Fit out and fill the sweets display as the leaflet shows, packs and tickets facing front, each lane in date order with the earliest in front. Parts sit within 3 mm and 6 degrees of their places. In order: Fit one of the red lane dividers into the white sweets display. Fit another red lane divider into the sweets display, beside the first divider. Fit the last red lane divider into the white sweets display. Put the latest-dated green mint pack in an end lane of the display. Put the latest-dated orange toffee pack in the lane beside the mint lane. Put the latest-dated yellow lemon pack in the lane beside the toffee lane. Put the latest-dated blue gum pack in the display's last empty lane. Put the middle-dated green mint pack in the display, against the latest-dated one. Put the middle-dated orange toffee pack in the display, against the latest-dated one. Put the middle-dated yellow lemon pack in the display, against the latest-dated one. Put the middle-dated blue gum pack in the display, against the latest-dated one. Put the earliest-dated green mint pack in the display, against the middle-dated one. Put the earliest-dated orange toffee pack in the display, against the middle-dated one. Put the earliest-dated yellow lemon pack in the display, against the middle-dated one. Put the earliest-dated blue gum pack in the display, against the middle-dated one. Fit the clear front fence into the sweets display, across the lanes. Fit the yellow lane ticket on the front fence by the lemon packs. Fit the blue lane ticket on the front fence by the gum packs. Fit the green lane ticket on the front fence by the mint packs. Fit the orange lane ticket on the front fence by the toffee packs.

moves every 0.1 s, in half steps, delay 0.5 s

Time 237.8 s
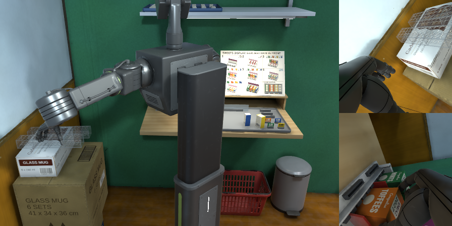C524 R501681731494587549400496495040t512503604i512574605m505538553r491536547l482535543e553632645 L376655535500600500591500460081t513510603i518411604m503410605r489410602l476412586e418586456

R503490499
R501476498
R502452494
R503428485t500501500m500499504r500499504l500499503
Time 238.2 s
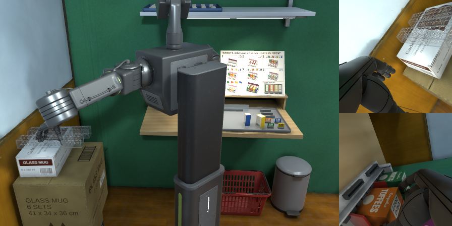C524 R501681731494587549400496495044t512501604i512576605m505538553r491536547l482535543e553632645 L376655535500600500592500460081t513510603i518411604m503410605r489410602l476412586e418586456

R504402479m500500505r500499503
R503378473m500500505r500498506l501498505
R503364466m500500505r500500503l500500503
R503356459m500500504r500500503
R507376435m500499504r500500502l500500501
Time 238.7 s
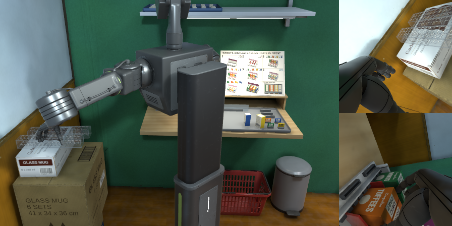C524 R501676731494587550400497495044t512501604i512577605m505538553r491536547l482535543e556631645 L376655535500600500592500460081t513510603i518411604m503410605r489410602l476412586e418586456

R511412401l500500501
R513450372e577508450
R513478355r500500501l501500501
R513492357
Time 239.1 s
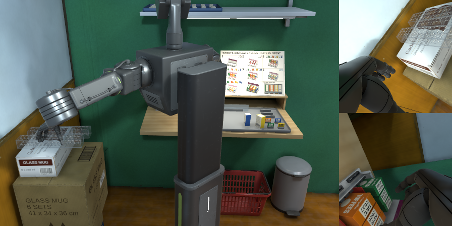C524 R501657726495587550400497495042t512502604i512577605m505537559r491534553l482533548e565627645 L376655535500600500592500460081t513510603i518411604m503410605r489410602l476412586e418586456

R511498372
R508500405l500500501
R504500443
hold
